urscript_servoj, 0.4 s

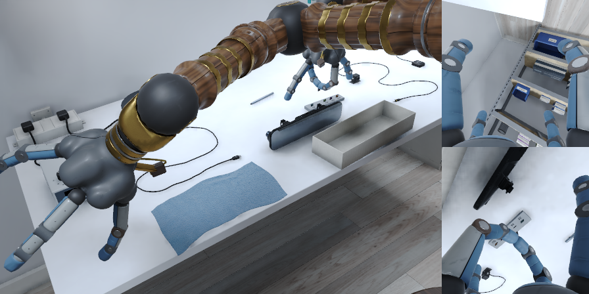R joints 24 71 -87 81 67 -87 60, 774 -59 88, 7 0 -100, 99 -7 7, 0, tips 0 -7 161, 130 0 170, 0 7 161, -127 0 169. L joints 0 78 91 123 -33 -75 -78, 451 835 281, 41 65 -64, -47 -46 -76, 195, tips 0 110 179, 110 0 179, 0 -110 179, -110 0 179. Torso joints 302. Camera -112 824 712, 72 -40 -57, -53 -85 -8
servoj([0.4253, 1.2451, -1.5176, 1.4070, 1.1769, -1.5263, 1.0488]) # right
rq_move(255) # right
set_thumb([0.000, -0.007, 0.161]) # right
set_index([0.130, 0.000, 0.170]) # right
set_middle([0.000, 0.007, 0.161]) # right
set_ring([-0.127, 0.000, 0.169]) # right
servoj([0.0007, 1.3612, 1.5961, 2.1438, -0.5758, -1.3039, -1.3592]) # left
rq_move(0) # left
set_thumb([0.000, 0.110, 0.179]) # left
set_index([0.110, 0.000, 0.179]) # left
set_middle([0.000, -0.110, 0.179]) # left
set_ring([-0.110, 0.000, 0.179]) # left
set_torso([0.302])

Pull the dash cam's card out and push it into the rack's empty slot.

servoj([0.4276, 1.2050, -1.5206, 1.2848, 1.1707, -1.4841, 0.9342]) # right
rq_move(254) # right
set_thumb([0.000, -0.001, 0.156]) # right
set_index([0.130, 0.000, 0.169]) # right
set_middle([0.000, 0.000, 0.156]) # right
set_ring([-0.127, 0.000, 0.170]) # right
